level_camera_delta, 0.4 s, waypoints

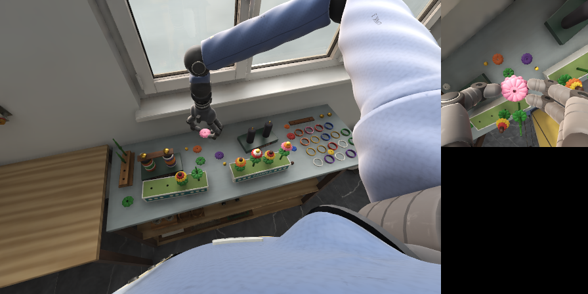R -75 677 550, -1 100 1, 92 2 -38, 44, tips 0 -35 159, 15 32 160, -15 32 160. Base. Head -15 55. Camera 1651, 0 82 57, 100 0 0

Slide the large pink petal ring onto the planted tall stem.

R454498362498553500497t500502500i500499500m500499500 E501500
